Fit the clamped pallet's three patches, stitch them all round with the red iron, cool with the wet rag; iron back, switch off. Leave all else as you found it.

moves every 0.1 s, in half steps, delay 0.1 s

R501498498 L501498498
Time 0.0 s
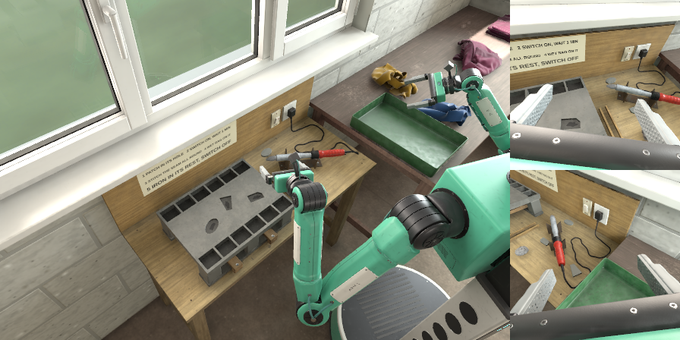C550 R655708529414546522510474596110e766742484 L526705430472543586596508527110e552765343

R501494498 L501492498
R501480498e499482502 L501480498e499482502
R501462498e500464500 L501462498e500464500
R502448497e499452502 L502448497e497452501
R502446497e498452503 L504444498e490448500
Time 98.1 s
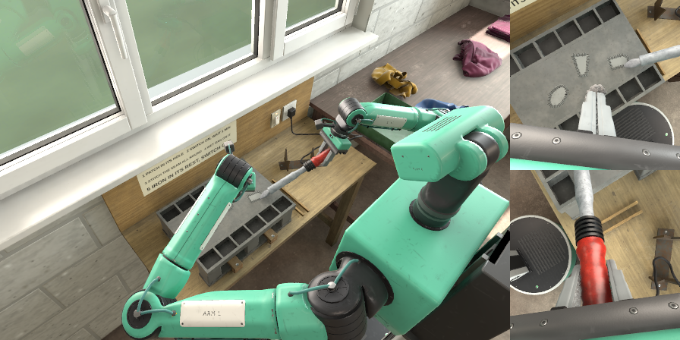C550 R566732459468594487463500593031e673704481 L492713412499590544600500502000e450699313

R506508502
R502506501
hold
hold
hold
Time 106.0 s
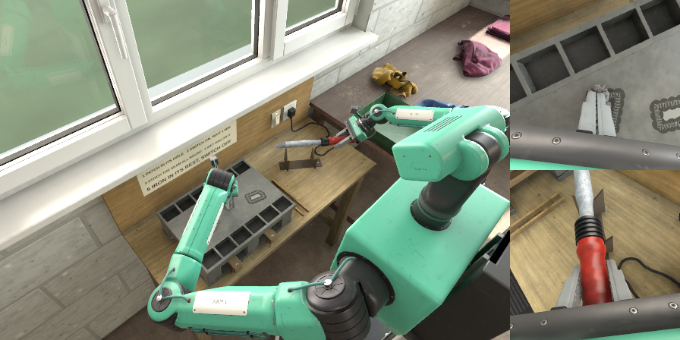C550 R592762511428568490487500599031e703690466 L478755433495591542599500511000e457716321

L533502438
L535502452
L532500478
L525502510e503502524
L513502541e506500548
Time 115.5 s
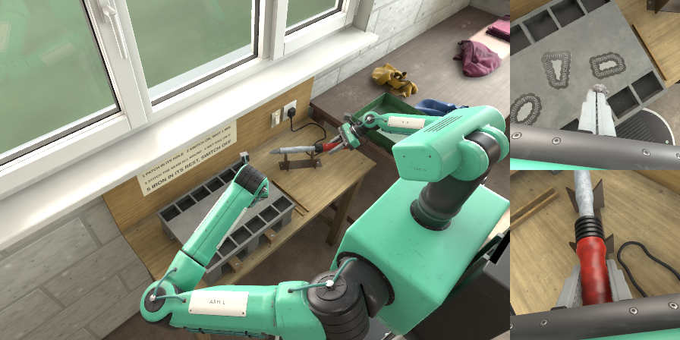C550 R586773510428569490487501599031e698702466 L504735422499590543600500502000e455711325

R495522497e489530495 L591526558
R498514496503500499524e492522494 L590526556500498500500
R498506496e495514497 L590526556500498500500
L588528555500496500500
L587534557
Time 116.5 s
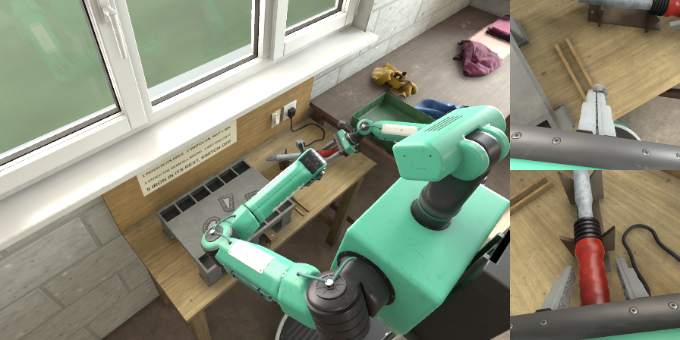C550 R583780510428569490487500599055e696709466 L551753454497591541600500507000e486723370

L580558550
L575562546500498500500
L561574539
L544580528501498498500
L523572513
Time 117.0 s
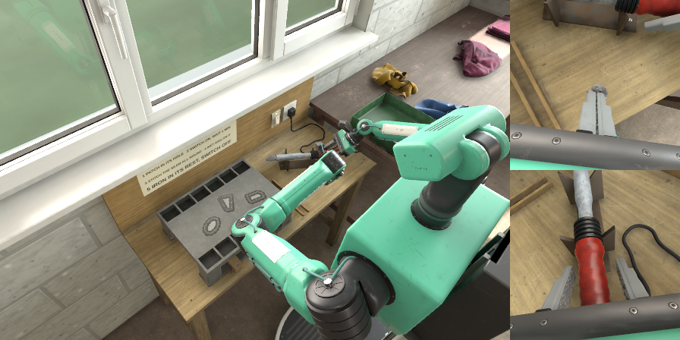C550 R584780510428569490487500599055e695709466 L570770467496591541600500509000e506728381

L508558503
L498538499
L498524496502500501540
L498510496502500501540
L499502497500500500540
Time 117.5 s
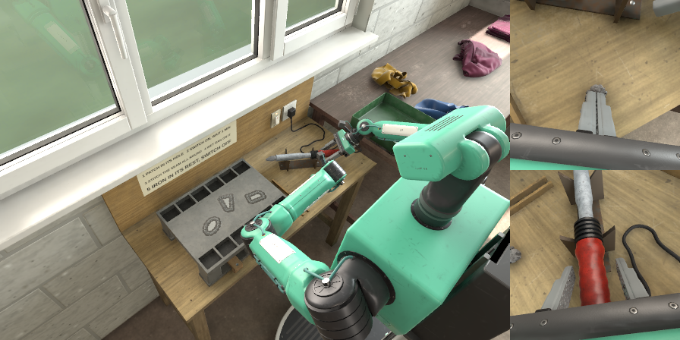C550 R583780510428569490487500599055e695709466 L573784469496591542600500509011e511732380

L498498499500500500533
hold
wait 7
R501498498
hold
R502498497
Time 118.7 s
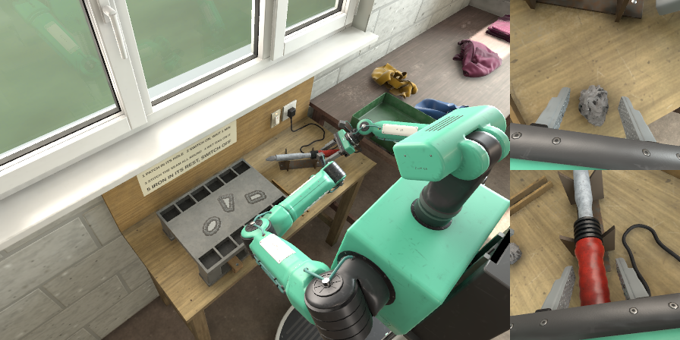C550 R584780510428569490487500599055e696709466 L573784469496591542600500509065e511732379

hold
L501496496
R501494498 L501494496
R504478498499500497500 L499478497
R507460497500500493500 L499458497
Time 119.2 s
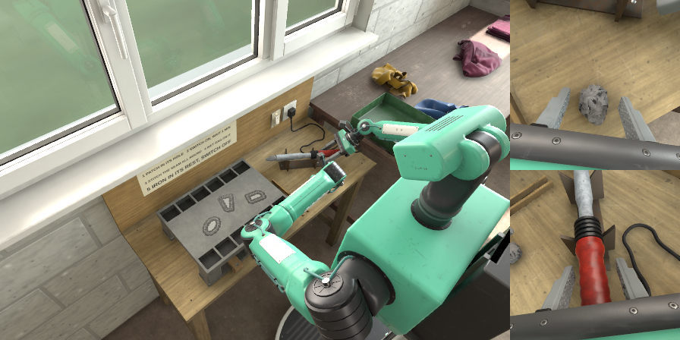C550 R584779510428569490487500599055e696707466 L573783469496591542600500509065e511732380

R508444498502500489500 L497430493
R508442498502500487500 L495414487501502498500
R506438499504502483500 L489404473499506497500
R503440499506504480500 L482410456499508497500
R495442504510510475500 L474420439499510497500
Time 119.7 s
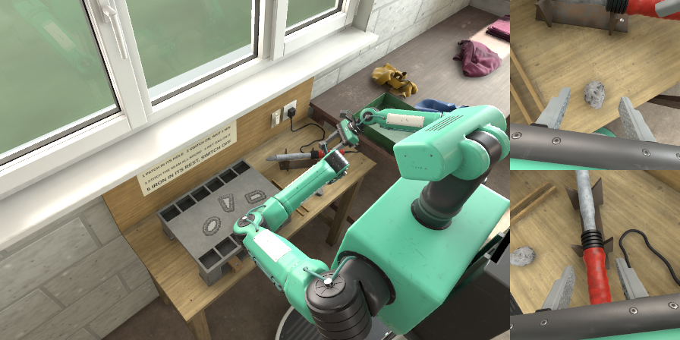C550 R586766510436577493488499599055e698698468 L572764465498591542600499507065e506727381

R487446508512516472460 L472430428499512497500
R478460514514522473460 L468434423498514499500
R472476517514528476460 L468438420499514502500
R462488520514532480466 L468440420498512503500e449488468
R456496521515534486500 L468446423498512503500
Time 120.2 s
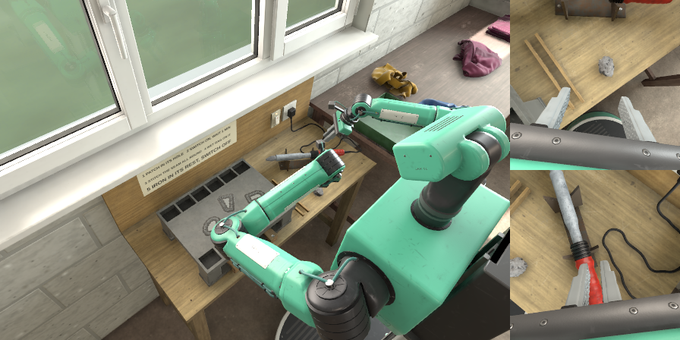C550 R579756514457589514508488599009e690699473 L563744445503591542600499494065e488721372

R450500524513536492500 L475456437499510502500
R444504525512538496500 L481468453499508502500
R442506528509538504500 L491482474
R442506528508536510500 L497494491
R445506528509534516500
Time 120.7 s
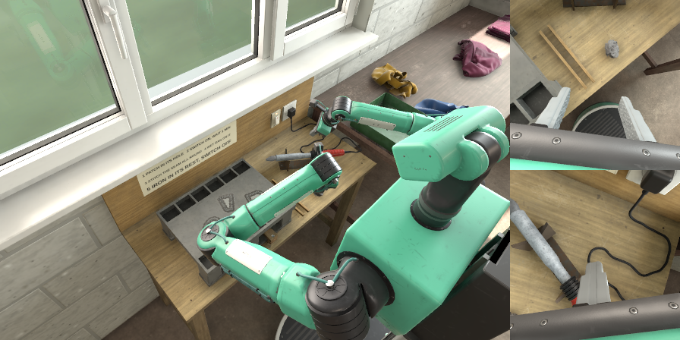C550 R565757522466587534539480590000e674712477 L559737435505591541599500489065e482719368

R443506527508532520500
R444508525507530524500
R447506524507528529500
R451506525509524530500
R454506524510520531500
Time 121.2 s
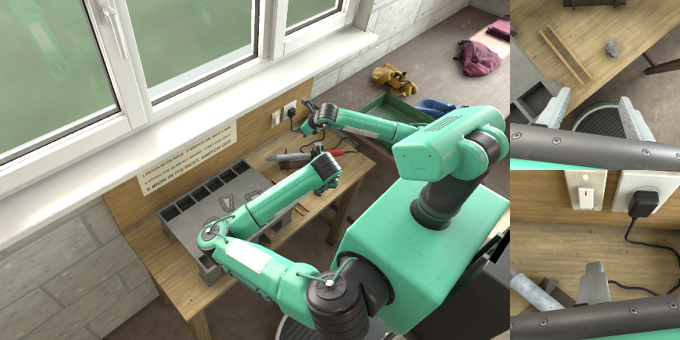C550 R552759528459578548563486577000e665721476 L559738435505591541599500489065e482719368

R453508526511518534500
R453508531511514534500
R449514540511510527500
R447516549511506520500
R453512543507502512500
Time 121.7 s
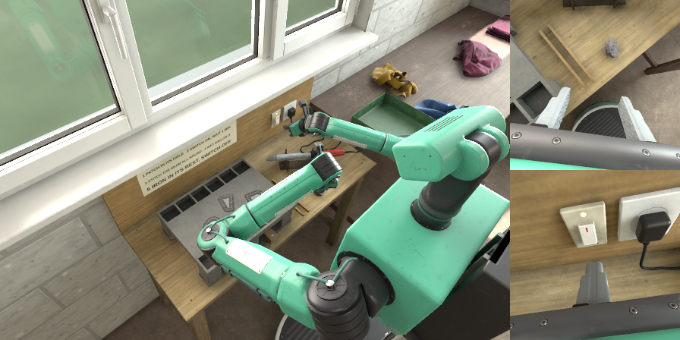C550 R539762537447560559574499567000e657732471 L559738435505591541599500489065e482719368

R469502532
R481496521502500501500
R487494513
R492494509
R492494509
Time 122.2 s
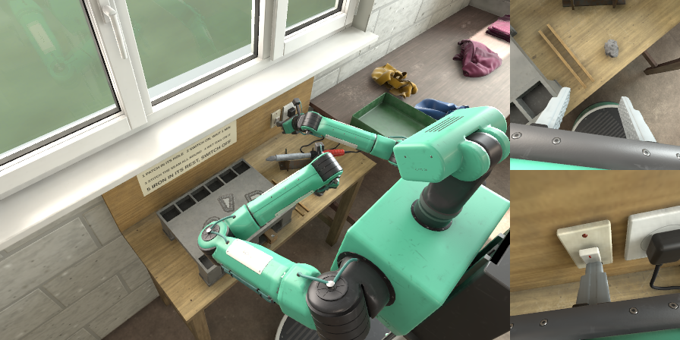C550 R533764543446558561574500567000e648734471 L559737435505591541599500489065e482719369

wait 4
L498500499
hold
hold
L498500499
hold
hold
R505492493502500501540
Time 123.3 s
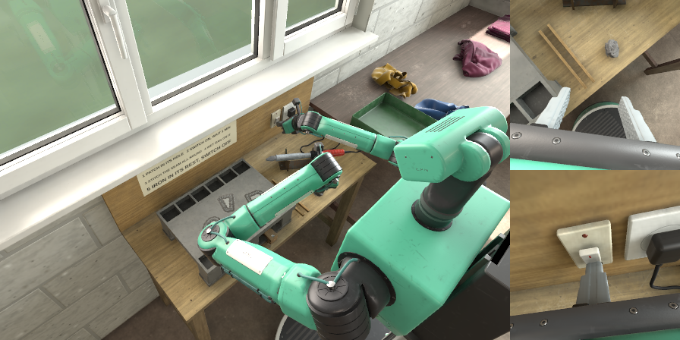C550 R533764543446558561574500567000e648734471 L559738435505591541599500489065e482719368

R519488476498500499540
R540478455491500489540
R557460442484500477540
R560446441480498472540
R556442446478498468500
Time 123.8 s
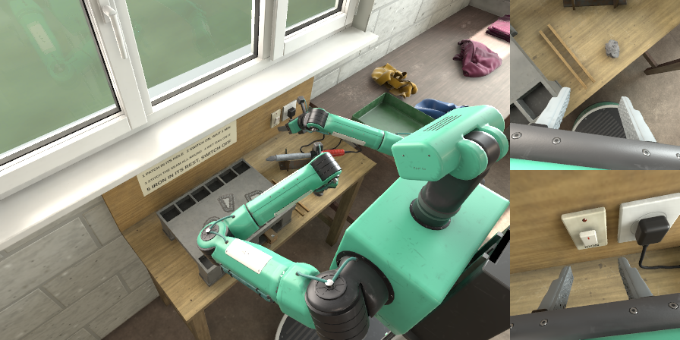C550 R543757534454570555574497567080e656729473 L559738435505591541599500489065e482719368

R558434447478498468500
R560426444480496469500
R562422445481496470500
R559424449484496474500
R549436456487496479500 L499498497
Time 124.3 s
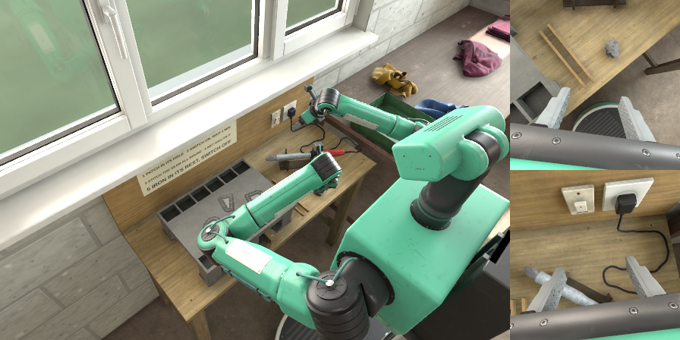C550 R556741522471586542572490569080e660719479 L559738435505591541599500489065e482719368

R537456467493498485500
R520476482496498492500
hold
R502496497
hold
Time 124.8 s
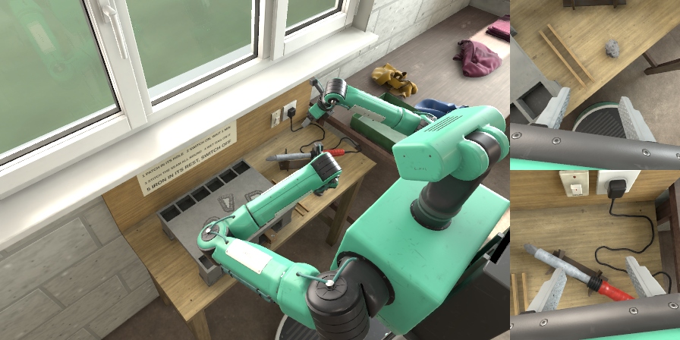C550 R563733517478590537570488571080e662713481 L559738435505591541599500489065e482719368

hold
hold
hold
hold
hold
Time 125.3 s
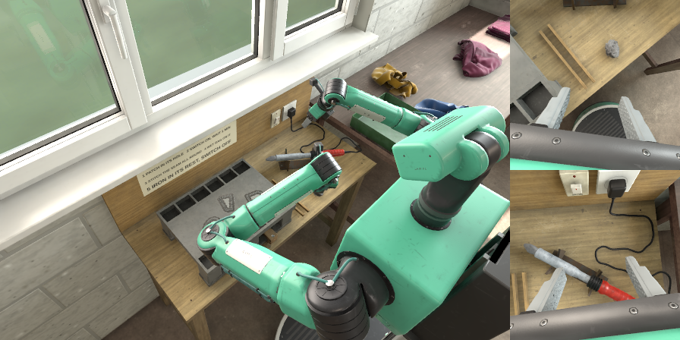C550 R563733517478590537570488571080e662713481 L559738435505591541599500489065e482719368

hold
hold
hold
hold
hold
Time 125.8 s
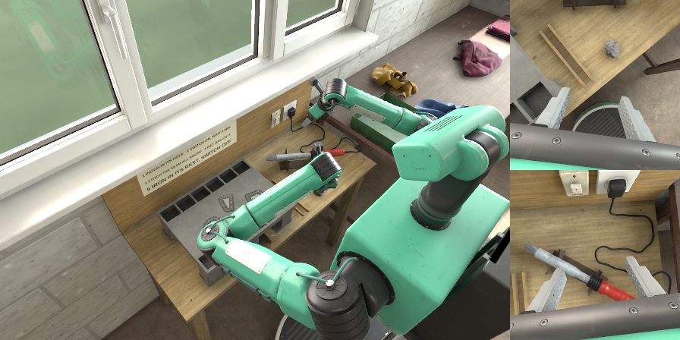C550 R563733517478590537570488571080e662713481 L559738435505591541599500489065e482719368

done
